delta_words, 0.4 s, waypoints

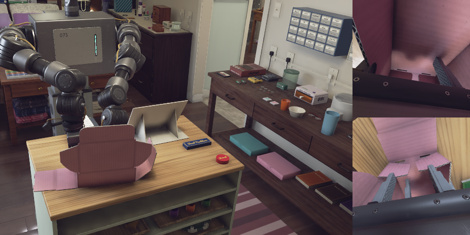R -296 691 1068, 6 100 0, -29 2 96, 66. L -241 755 1113, -31 94 -12, 30 -2 -95, 96. Base. Camera 771, 3 43 90, 100 -7 0

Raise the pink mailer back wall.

R left 1 down 15 away 2 tipaway 0 open 1 L up 27 away 7 tipaway 1 cw 1 tipleft 1 close 1 B500500500
